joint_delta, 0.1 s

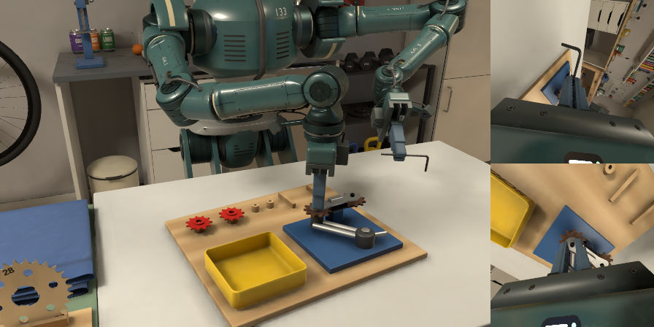R joints 71 6 -59 59 -122 104 165, 568 -47 886, 0 0 -100, -86 50 0, 14. L joints 104 57 -126 126 9 -40 4, 515 160 926, 80 -35 -49, 45 -19 87, 3. Torso joints 347. Base. Camera 1187 -393 1271, -87 29 -41, 32 95 -1

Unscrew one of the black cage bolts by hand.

R500500500500500500500486 L500500500500500500500497 B500500500
